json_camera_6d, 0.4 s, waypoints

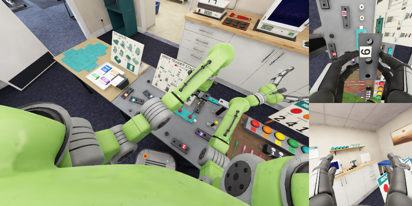R 655 -86 472, 90 -39 -20, 32 90 -28, 126, tips 18 -74 147, 18 74 147, -18 74 147, -18 -74 147. L 241 -50 586, 4 46 89, 61 -71 35, 43, tips 19 50 146, 18 -9 146, -18 -8 146, -18 51 147. Base. Camera 808, 0 -50 -87
{"right": {"position": [0.655, -0.086, 0.472], "rotation": [-0.290, -0.185, -0.939, 0.325, 0.904, -0.278], "gripper": 0.126, "thumb": [0.018, -0.074, 0.147], "index": [0.018, 0.074, 0.147], "middle": [-0.018, 0.074, 0.147], "ring": [-0.018, -0.074, 0.147]}, "left": {"position": [0.241, -0.050, 0.586], "rotation": [-0.793, -0.526, 0.307, 0.608, -0.713, 0.349], "gripper": 0.043, "thumb": [0.019, 0.050, 0.146], "index": [0.018, -0.009, 0.146], "middle": [-0.018, -0.008, 0.146], "ring": [-0.018, 0.051, 0.147]}, "base": [0.000, 0.000, 0.000]}

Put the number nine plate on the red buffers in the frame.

{"right": {"position": [0.655, -0.085, 0.471], "rotation": [-0.291, -0.185, -0.939, 0.325, 0.904, -0.278], "gripper": 0.126, "thumb": [0.018, -0.074, 0.147], "index": [0.018, 0.074, 0.147], "middle": [-0.018, 0.074, 0.147], "ring": [-0.018, -0.074, 0.147]}, "left": {"position": [0.242, 0.022, 0.715], "rotation": [-0.789, -0.530, 0.311, 0.613, -0.716, 0.334], "gripper": 0.028, "thumb": [0.019, 0.013, 0.139], "index": [0.019, 0.030, 0.119], "middle": [-0.018, 0.030, 0.119], "ring": [-0.017, 0.005, 0.138]}, "base": [0.000, 0.000, 0.000]}
